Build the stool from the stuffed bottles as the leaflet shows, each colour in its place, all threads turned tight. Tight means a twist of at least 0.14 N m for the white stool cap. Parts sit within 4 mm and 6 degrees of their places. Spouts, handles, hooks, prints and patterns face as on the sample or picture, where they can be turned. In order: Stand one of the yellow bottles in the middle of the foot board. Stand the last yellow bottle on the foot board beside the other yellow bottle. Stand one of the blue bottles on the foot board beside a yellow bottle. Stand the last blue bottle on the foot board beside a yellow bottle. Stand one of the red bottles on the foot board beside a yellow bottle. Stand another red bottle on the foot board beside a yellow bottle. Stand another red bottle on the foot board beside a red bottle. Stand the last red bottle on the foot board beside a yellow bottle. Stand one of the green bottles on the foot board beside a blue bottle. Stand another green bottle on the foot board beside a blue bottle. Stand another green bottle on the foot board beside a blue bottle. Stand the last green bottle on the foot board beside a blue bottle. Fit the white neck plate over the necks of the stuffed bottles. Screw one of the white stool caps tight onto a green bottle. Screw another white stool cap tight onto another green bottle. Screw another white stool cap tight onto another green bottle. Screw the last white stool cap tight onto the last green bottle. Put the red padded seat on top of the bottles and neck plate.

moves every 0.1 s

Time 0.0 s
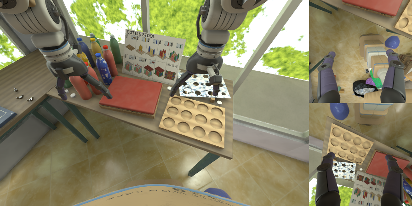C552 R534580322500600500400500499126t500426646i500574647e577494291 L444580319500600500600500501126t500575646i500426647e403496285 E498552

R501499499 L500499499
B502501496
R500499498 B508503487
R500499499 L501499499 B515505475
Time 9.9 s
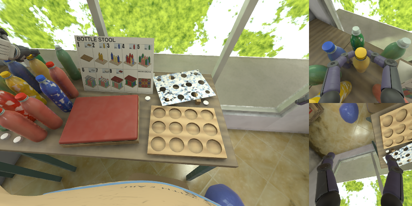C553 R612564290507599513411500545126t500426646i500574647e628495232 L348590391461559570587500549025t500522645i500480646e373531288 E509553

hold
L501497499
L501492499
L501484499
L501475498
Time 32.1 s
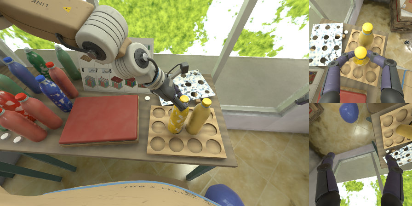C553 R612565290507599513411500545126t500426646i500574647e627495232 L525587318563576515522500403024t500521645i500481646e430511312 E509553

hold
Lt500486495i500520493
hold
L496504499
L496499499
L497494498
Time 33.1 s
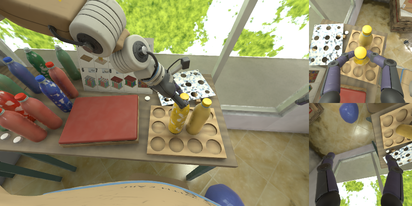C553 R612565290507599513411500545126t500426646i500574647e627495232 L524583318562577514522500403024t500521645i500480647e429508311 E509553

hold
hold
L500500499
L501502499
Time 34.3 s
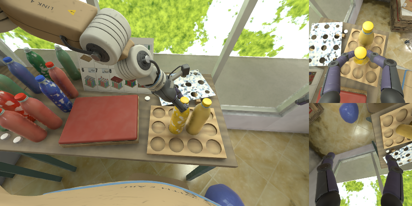C553 R612565290507599513411500545126t500426646i500574647e627495231 L525589318562577515522500403024t500521645i500480647e431512312 E509553

hold
hold
L499499499t500489496i500515495
Lt500496499i500505499
Lt500501500i500499500
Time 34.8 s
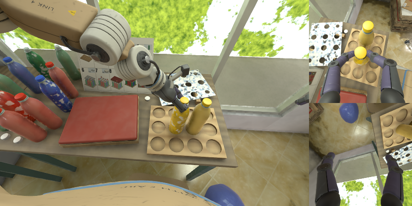C553 R612565290507599513411500545126t500426646i500574647e627495231 L525589318562577515522500403025t500521646i500480647e431512312 E509553

Lt500503500i500497500
Lt500505500i500496500
Lt500507500i500493499
Lt500505500
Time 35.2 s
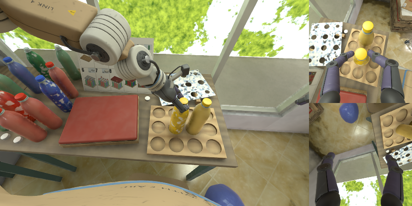C553 R612565290507599513411500545126t500426646i500574647e627495232 L525589318562577515522500403033t500526646i500476647e431512312 E509553

Lt500501500i500497500
L498497499t500503500i500495500
L497492499
L495487499i500497500
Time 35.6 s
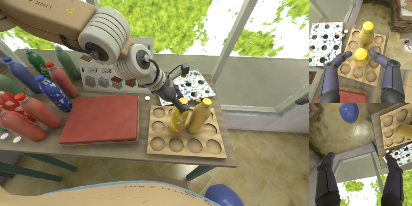C553 R612565290507599513411500545126t500426646i500574647e627495232 L525587318562577515522500403045t500531646i500469647e430511312 E509553

L485483501499497501500
L473482505498494502500
L461488510497490503500e474486491
L452495513497487505500
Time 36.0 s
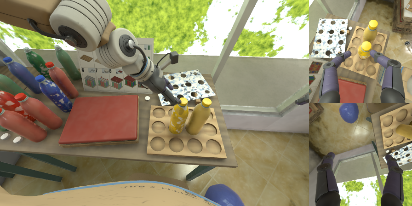C553 R612565290507599513411500545126t500426646i500574647e627495232 L514581321559579518531498405046t500532646i500469647e421505309 E509553

L449498515497486505500
L449499515497486505500
L449499515497485505500
L449499515498485505500e472495486
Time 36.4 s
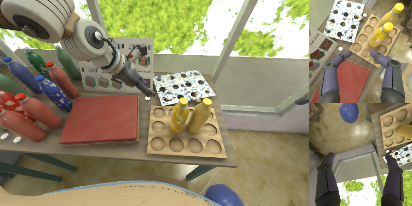C553 R612565290507599513411500545126t500426646i500574647e627495232 L492581328548584526551497414046t500532646i500469647e406503304 E509553

L449499515499486505500
L448499515499485504500
L449499515499484504500
L449499515499485504500
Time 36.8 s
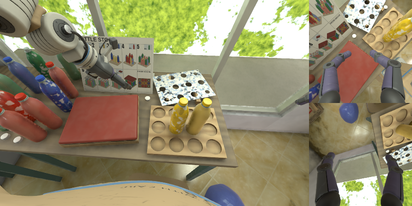C553 R612565290507599513411500545126t500426646i500574647e627495232 L469581336537587534569499428046t500532646i500469647e394503297 E509553

L450498515500485504500e479501485
L449499515500484504500
L450499515501484503500
L450499515501485503500e480514489
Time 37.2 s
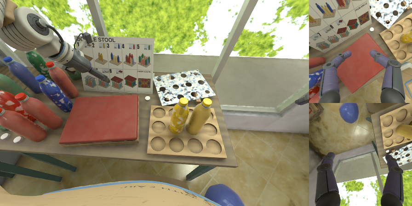C553 R612565290507599513411500545126t500426646i500574647e627495232 L447581343524588541584502446046t500532646i500469647e384506291 E509553

L449499516501485503500
L450499515502485503500
L450498515503484503500
L451498515503485502500
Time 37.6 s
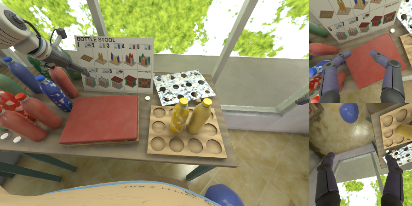C553 R612565290507599513411500545126t500426646i500574647e628495232 L425581351511588547594506467046t500532646i500469647e376512285 E509553

L451499515503485502500
L450499515504485502500
L450499515504485502500e493506492
L451499515504485502500e494509495
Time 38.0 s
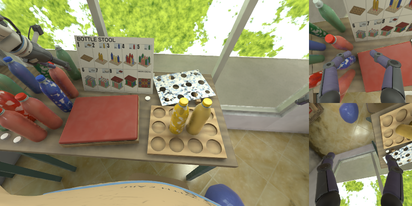C553 R612564290507599513411500545126t500426646i500574647e628495232 L402581358498585552599509489046t500532646i500469647e371516280 E509553

L450498515505485502500
L451498515506485502500
L451498515506485501500
L451498515506486501500
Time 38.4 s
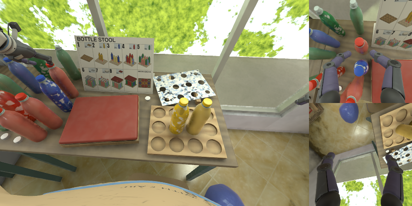C553 R612565290507599513411500545126t500426646i500574647e628495232 L380581366485582556599510512046t500532646i500469647e368521278 E509553

L450498516507486501500
L451498516508486501500
L452498516508486501500
L451498516508486501500
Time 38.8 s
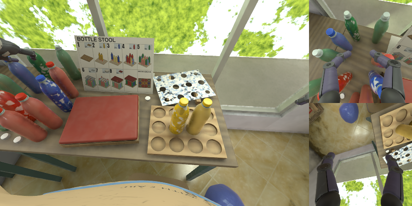C553 R612565290507599513411500545126t500426646i500574647e628495232 L357581373472576559594508534046t500532646i500469647e368524279 E509553

L451498516509486501500
L452498516509487501500
L455497515509488501500
L462497513508490501500
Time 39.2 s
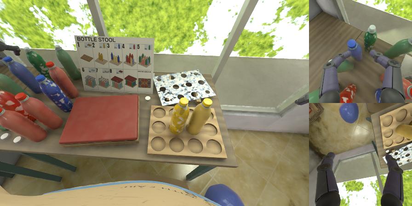C553 R612565290507599513411500545126t500426646i500574647e628495232 L335582381460569561585503553046t500532646i500469647e371526284 E509553

L473497509506493501500
L484497506505495501500
L494497503
L500498501
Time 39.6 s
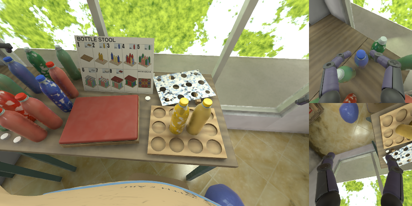C553 R612565290507599513411500545126t500426646i500574647e628495231 L326581384455565561580499559046t500532646i500469647e373527288 E509553

hold
L502498499
hold
hold
L502498498
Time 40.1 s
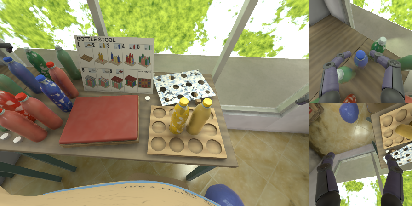C553 R612565290507599513411500545126t500426646i500574647e628495232 L326581384455565562581500559046t500532646i500469647e373527288 E509553

L503497498
L503497498
hold
hold
L501499499
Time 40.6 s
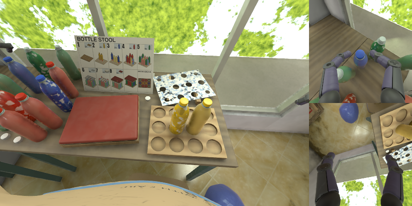C553 R612565290507599513411500545126t500426646i500574647e628495232 L327581384455565562580500559046t500532646i500469647e373527287 E509553

L500503500
L499508501
L498514501
L498517502t500495500i500505500
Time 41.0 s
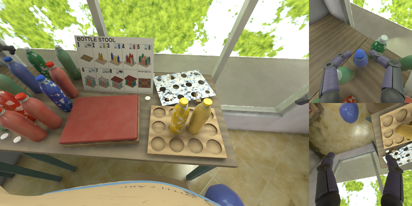C553 R612565290507599513411500545126t500426646i500574647e628495232 L326586385455565562581500559046t500532646i500469647e374529289 E509553

L498514502
L499509501t500495500i500505500
L500504500t500495500i500505500
Lt500496500i500505500
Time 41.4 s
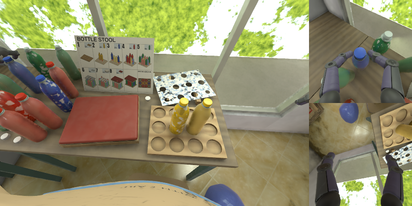C553 R612565290507599513411500545126t500426646i500574647e628495231 L325591386455565562581500559035t500526646i500474646e376532292 E509553

Lt500496500i500505500
Lt500496500i500505500
Lt500496500i500505500
Lt500498500i500504499
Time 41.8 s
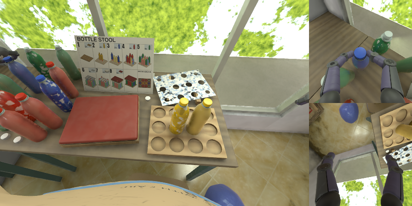C553 R612565290507599513411500545126t500426646i500574647e628495232 L325591386455565562581500559027t500522646i500478647e376532292 E509553

Lt500493498i500512496
Lt500488495i500520492
Lt500486495i500521492
Lt500486495i500522492
L501497498
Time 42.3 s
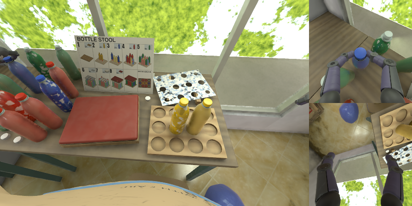C553 R612565290507599513411500545126t500426646i500574647e628495231 L325591386455565562581500559024t500521646i500480646e376532292 E509553

L501493498i500521492
L501487498t500486495
L502477498
L504468497
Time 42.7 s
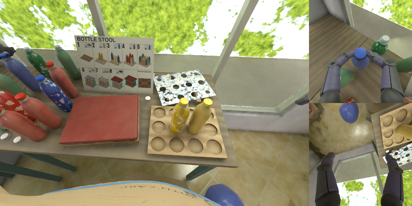C553 R612564290507599513411500545126t500426646i500574647e628495231 L326585386455565562581500559024t500521646i500480646e376530291 E509553

L511459495500502501500
L519454493500505501500
L524452491500506500500
L526453490500506500500
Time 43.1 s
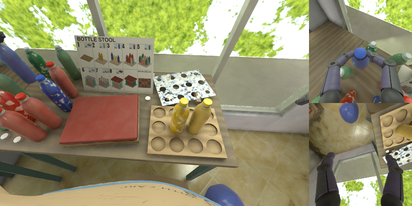C553 R612564290507599513411500545126t500426646i500574647e628495231 L334566383459564565585500553024t500521646i500480646e372522285 E509553

L528452491500506500500
L529452491500506500500
L529451491500507500500
L529451490499507500500
